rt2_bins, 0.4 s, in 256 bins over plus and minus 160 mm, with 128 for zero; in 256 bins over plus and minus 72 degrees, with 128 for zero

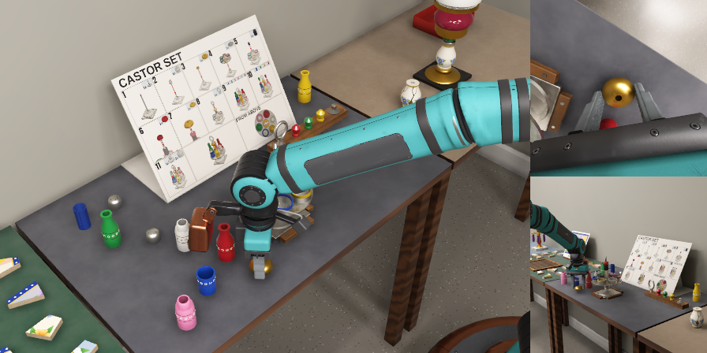R 422 486 31, 0 0 -100, -87 50 0, 47. Camera -358 830 1009, 68 -31 -66, -43 -90 -2

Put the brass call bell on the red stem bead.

0 148 113 205 128 128 128 170
